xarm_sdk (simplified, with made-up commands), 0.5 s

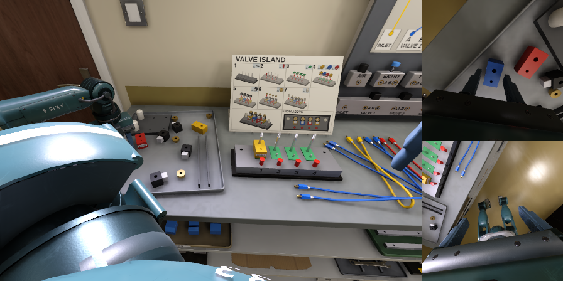R 349 -51 1206, 0 0 -100, 0 -100 0, 110. L 184 585 945, 0 0 -100, 99 -12 0, 48. Base. Head 46 40. Camera 89 61 1354, 54 55 -64, 72 -70 0
right.set_servo_cartesian([348.6, -51.0, 1206.0, -179.8, 0.0, 0.0])
right.set_gripper_position(850)
left.set_servo_cartesian([184.0, 584.8, 945.2, -179.8, 0.1, 83.0])
left.set_gripper_position(372)
base.move(0.0, 0.0, 0.0)
head.move(45.8, 39.9)

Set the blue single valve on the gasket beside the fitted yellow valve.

right.set_servo_cartesian([348.7, -51.0, 1205.8, -179.9, 0.0, -0.1])
left.set_servo_cartesian([185.3, 584.7, 928.6, -180.1, -0.1, 82.9])
head.move(45.6, 39.9)
